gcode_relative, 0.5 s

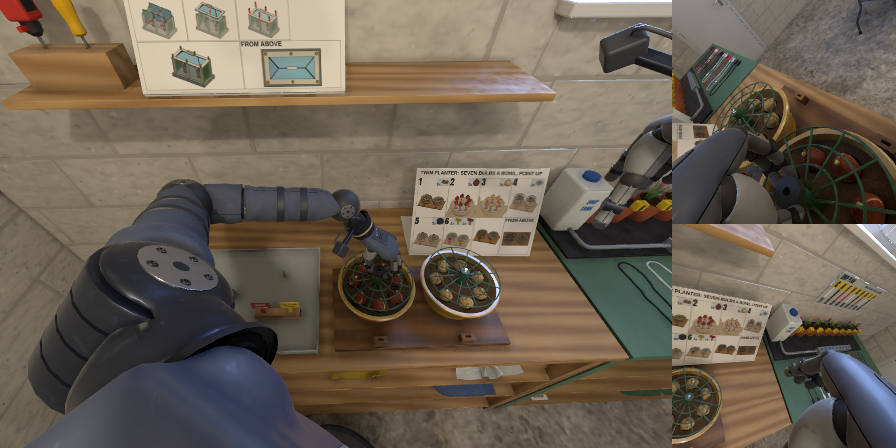R 553 -27 539, 0 0 -100, 100 0 0, 96, tips 15 -12 123, 21 106 124, 4 106 125, -13 107 122, -28 104 102. L 473 240 169, 0 1 -100, -47 88 0, 24, tips 16 -27 124, 24 -67 125, 6 -65 125, -10 -42 56, -22 -42 51. Base. Head 43 47. Camera 108 55 775, 49 46 -74, 68 -73 0

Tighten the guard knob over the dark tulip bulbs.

T2 G91 G1 X-0.4 Y-0.4 Z0.1 A-0.1 B0.0 C-36.4 S9.6
T2 M100 (thumb) -1.2 -0.3 0.2
T2 M100 (index) 0.2 1.2 0.2
T2 M100 (ring) -0.1 -1.2 -0.4
